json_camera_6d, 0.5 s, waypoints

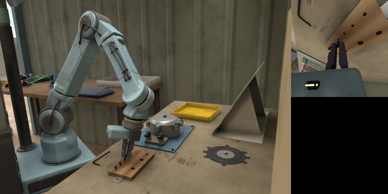R -60 184 763, -19 97 14, 90 12 41, 7. Base. Camera 405, -4 -97 -24
{"arm": {"position": [-0.060, 0.184, 0.763], "rotation": [-0.385, -0.203, 0.900, 0.903, 0.121, 0.413], "gripper": 0.007}, "base": [0.000, 0.000, 0.000]}

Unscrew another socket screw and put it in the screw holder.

{"arm": {"position": [-0.059, 0.190, 0.766], "rotation": [-0.391, -0.206, 0.897, 0.899, 0.122, 0.420], "gripper": 0.000}, "base": [0.000, 0.000, 0.000]}
